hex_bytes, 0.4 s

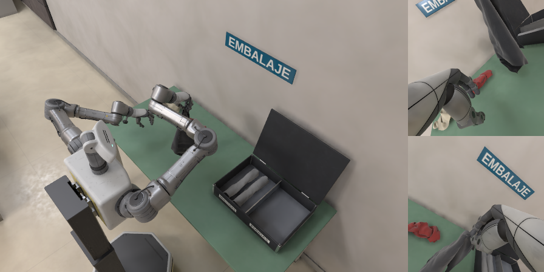R -82 1130 1218, 14 98 10, 80 -18 57, 0, tips 19 49 131, 25 62 135, 7 59 134, -11 56 131. L -338 1400 1347, 19 98 7, -90 21 -39, 41, tips 14 -22 134, 25 -79 135, 7 -80 135, -12 -80 132. Base. Camera 1603, 2 75 67, 100 -2 0

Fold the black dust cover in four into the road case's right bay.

800800800800800800FFF80080080080080080080080080080080080080080080080080080099C800800800800800800800800800800800800800800800
